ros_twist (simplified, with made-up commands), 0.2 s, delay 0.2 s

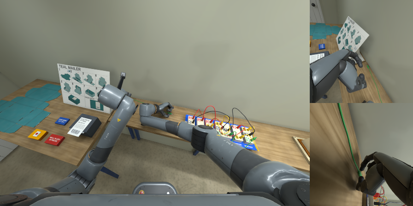R 580 -117 10, -20 -70 -68, 87 -45 20, 7, tips 17 30 107, 25 63 109, 6 44 74, -13 40 66. L 559 162 228, 59 -41 -70, -43 -89 16, 9, tips 17 -29 107, 26 -64 109, 6 -44 75, -13 -40 67. Base. Head 0 48. Camera 129 0 623, 67 0 -74, 0 -100 0

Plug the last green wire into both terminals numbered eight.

right_twist: {linear: {x: 0.001, y: 0.000, z: -0.011}, angular: {x: 0.00, y: 0.00, z: 0.00}}
right_gripper: {position: 0.007}
right_thumb: {thumb_x: -0.001, thumb_y: 0.005, thumb_z: 0.002}
right_index: {index_x: 0.000, index_y: 0.000, index_z: 0.000}
right_middle: {middle_x: 0.000, middle_y: 0.000, middle_z: 0.000}
right_ring: {ring_x: 0.000, ring_y: 0.000, ring_z: 0.000}
left_twist: {linear: {x: 0.000, y: 0.000, z: 0.000}, angular: {x: 0.00, y: 0.00, z: 0.00}}
left_gripper: {position: 0.009}
left_thumb: {thumb_x: 0.000, thumb_y: 0.000, thumb_z: 0.000}
left_index: {index_x: 0.000, index_y: 0.000, index_z: 0.000}
left_middle: {middle_x: 0.000, middle_y: 0.000, middle_z: 0.000}
left_ring: {ring_x: 0.000, ring_y: 0.000, ring_z: 0.000}
cmd_vel: {linear: {x: 0.000, y: 0.000}, angular: {z: 0.00}}
head: {pan: 0.00, tilt: 0.00}
